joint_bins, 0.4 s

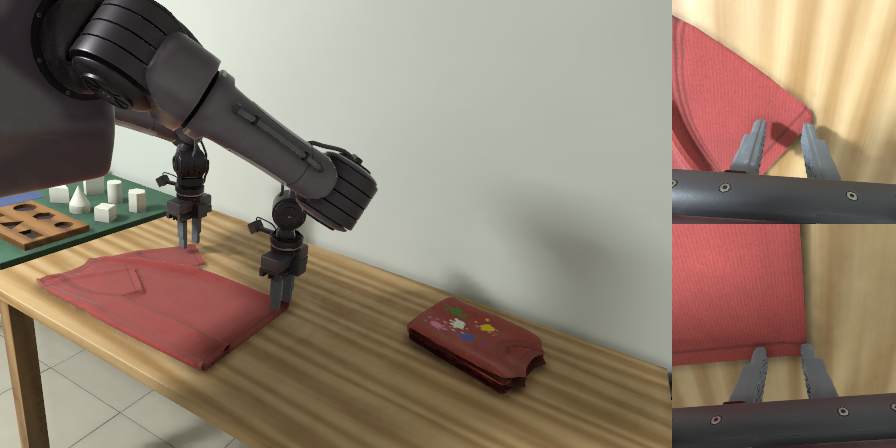R joints 49 38 -71 82 -76 -29 35, 464 -194 29, 0 0 -100, 100 0 0, 32. L joints 60 22 -77 57 -74 -23 28, 546 156 30, 0 0 -100, 100 0 0, 34. Torso joints 811. Base. Camera -310 -693 581, 83 42 -37, 49 -86 12

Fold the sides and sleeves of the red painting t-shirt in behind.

126 127 127 125 132 127 125 74 127 126 127 124 131 128 125 78 128 128 128 128
